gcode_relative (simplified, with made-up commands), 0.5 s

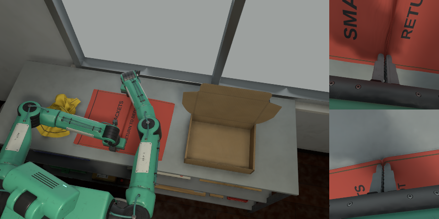R 776 -43 14, 2 0 -100, -4 -100 0, 2. L 454 -30 14, 1 0 -100, -4 -100 0, 3. Base. Camera 5 -367 1457, 45 8 -89, 17 -98 0

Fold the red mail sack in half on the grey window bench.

T1 G91 G1 X-0.2 Y0.5 Z36.1 A0.0 B0.1 C0.0 S0.0
T2 G91 G1 X1.0 Y0.1 Z37.5 A0.0 B0.0 C0.0 S4.3
